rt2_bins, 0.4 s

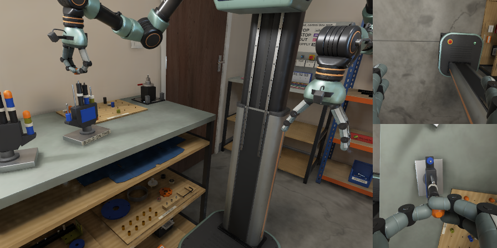R 468 -427 1096, 3 -9 -100, 27 -96 9, 2, tips 0 -12 129, 12 1 128, -12 14 132. L 151 261 997, 0 0 -100, 0 -100 0, 126, tips 0 75 145, 12 -74 147, -12 -74 147. Base. Camera 796 380 1226, -70 -62 -36, -68 73 4

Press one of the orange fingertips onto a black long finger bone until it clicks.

0 128 128 114 126 123 128 255 128 128 128 128 128 128 128 127 127 128 128 128 128 128 128 0 128 128 128 128 128 128 128 128 128 128 128 128
